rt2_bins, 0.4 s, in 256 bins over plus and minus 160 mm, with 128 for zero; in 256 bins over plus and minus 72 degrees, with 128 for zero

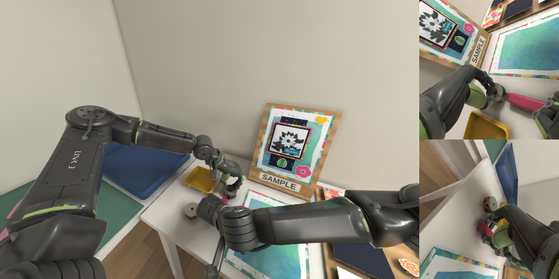R 353 160 22, 49 -3 -87, 7 100 0, 20, tips 16 27 124, 24 62 126, 6 62 125, -10 43 56, -22 42 51. L 480 148 47, 1 0 -100, -63 78 -1, 18, tips 15 -29 124, 25 -61 126, 6 -62 125, -10 -43 56, -22 -42 51. Base. Camera 102 44 495, 76 40 -51, 47 -88 0

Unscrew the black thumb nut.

0 128 128 128 128 128 128 240 128 128 128 128 128 128 128 128 128 128 128 128 128 128 128 127 128 128 128 128 175 247 128 128 128 128 128 128 128 128 128 128 128 128 128 128 128 128 128 128
